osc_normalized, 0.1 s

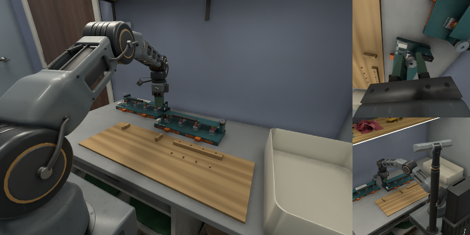R 646 135 117, 0 0 -100, 92 40 0, 24. Base. Camera 11 -287 377, 81 42 -41, 46 -89 1

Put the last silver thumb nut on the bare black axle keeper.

[0.053, -0.025, -0.028, -0.001, -0.003, 0.124, 0.60, 0.000, 0.000, 0.000]
